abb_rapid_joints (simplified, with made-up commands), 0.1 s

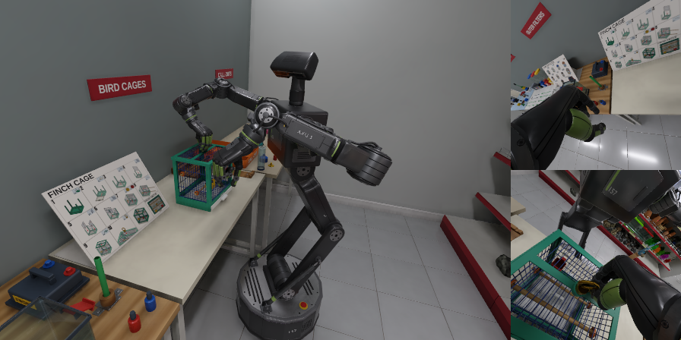R joints 112 29 -113 86 143 -86 -104, 420 -110 277, 5 -2 -100, -87 49 -6, 0, tips 14 41 121, 21 52 124, 4 50 124, -13 51 121, -27 52 109. L joints 76 97 -51 122 89 -77 27, 376 411 353, 0 0 -100, -100 1 0, 10, tips 15 -29 125, 15 -64 126, 6 -43 74, -9 -40 66, -22 -39 60. Torso joints 469. Base. Camera 461 1068 691, -22 -88 -41, -97 22 5
T_ROB_R: MoveAbsJ [111.8,29.4,-113.3,86.2,143.1,-86.3,-104.0], v10, fine, tool0;
T_ROB_R: g_MoveTo 0.0;
T_ROB_R: Set_thumb [14.1,41.2,121.2];
T_ROB_R: Set_index [20.6,51.8,123.5];
T_ROB_R: Set_middle [4.2,49.6,123.8];
T_ROB_R: Set_ring [-12.6,50.5,121.4];
T_ROB_R: Set_little [-27.3,52.5,109.1];
T_ROB_L: MoveAbsJ [75.6,97.2,-50.5,122.2,88.6,-77.2,26.8], v10, fine, tool0;
T_ROB_L: g_MoveTo 10.1;
T_ROB_L: Set_thumb [15.4,-28.7,124.9];
T_ROB_L: Set_index [15.4,-64.4,125.7];
T_ROB_L: Set_middle [6.1,-43.3,74.3];
T_ROB_L: Set_ring [-9.5,-40.0,65.9];
T_ROB_L: Set_little [-21.6,-39.0,59.7];
Set_torso [468.7];
Set_base [0.0,0.0,0.0];

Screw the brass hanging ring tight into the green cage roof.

T_ROB_R: MoveAbsJ [113.2,36.0,-113.7,92.9,143.0,-74.5,-88.4], v300, fine, tool0;
T_ROB_R: Set_thumb [16.1,49.2,118.2];
T_ROB_R: Set_index [20.5,48.0,122.0];
T_ROB_R: Set_middle [4.2,46.9,122.5];
T_ROB_R: Set_ring [-12.6,49.1,121.3];
T_ROB_R: Set_little [-27.5,51.1,109.1];
T_ROB_L: MoveAbsJ [75.5,97.4,-50.7,122.1,88.7,-77.0,26.5], v10, fine, tool0;
T_ROB_L: g_MoveTo 9.8;
T_ROB_L: Set_thumb [14.9,-27.9,124.9];
T_ROB_L: Set_index [15.3,-64.1,125.6];
T_ROB_L: Set_middle [6.0,-43.0,73.8];
T_ROB_L: Set_ring [-9.5,-40.0,66.0];
T_ROB_L: Set_little [-21.5,-39.0,59.8];
Set_base [-0.1,0.0,0.0];
